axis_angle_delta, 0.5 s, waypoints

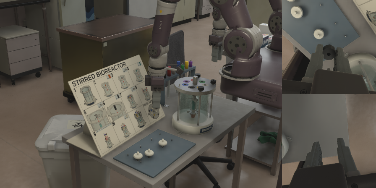R 414 -315 233, 0 0 -100, -1 -100 0, 30. L 372 229 189, 1 1 -100, 65 -76 0, 23. Base. Camera -407 1241 782, 59 -70 -40, -76 -65 0

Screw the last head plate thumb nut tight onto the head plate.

right position: 0.0 0.0 0.0; rotation: 0.71 -0.70 0.07 0.1
left position: 0.5 -6.6 5.2; rotation: -0.02 0.00 1.00 54.6; gripper: 0.0
base: 0.0 0.0 0.0
